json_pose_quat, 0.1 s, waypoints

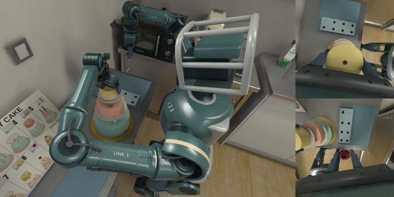R 401 -222 1192, 2 -2 -100, 30 -95 2, 33. L 420 -27 1110, -2 -39 -92, -100 7 -1, 90. Base. Camera 125 456 1642, 15 -67 -73, -94 -32 10
{"right": {"position": [0.401, -0.222, 1.192], "rotation": [0.009, 0.989, 0.150, 0.006], "gripper": 0.033}, "left": {"position": [0.420, -0.027, 1.110], "rotation": [0.142, 0.667, -0.719, 0.138], "gripper": 0.090}, "base": [0.000, 0.000, 0.000]}

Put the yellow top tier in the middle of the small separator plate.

{"right": {"position": [0.402, -0.223, 1.192], "gripper": 0.030}, "left": {"position": [0.420, -0.026, 1.105], "rotation": [0.143, 0.666, -0.719, 0.140], "gripper": 0.086}}
